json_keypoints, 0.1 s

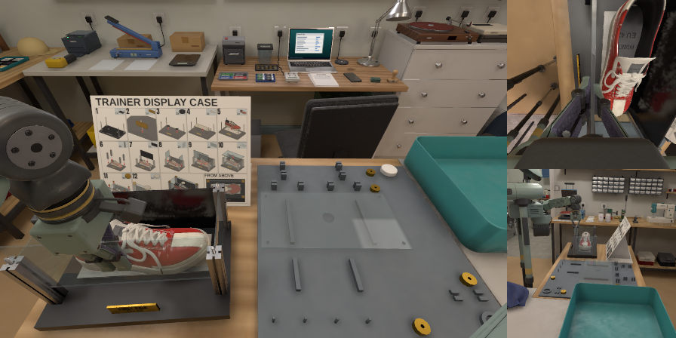R 513 65 160, 2 -1 -100, 90 -43 2, 2. Base. Head -29 41. Camera 230 -40 535, 66 -36 -66, -48 -88 0
{"arm": {"points": [510.5, 66.6, 280.1, 502.8, 69.8, 159.8, 523.0, 60.2, 160.4]}, "base": [0.0, 0.0, 0.000], "head": [-0.499, 0.722]}

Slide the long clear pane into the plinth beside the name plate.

{"arm": {"points": [510.4, 66.7, 250.1, 503.8, 69.3, 129.8, 521.9, 60.7, 130.3]}, "base": [-0.2, 0.1, 0.000]}
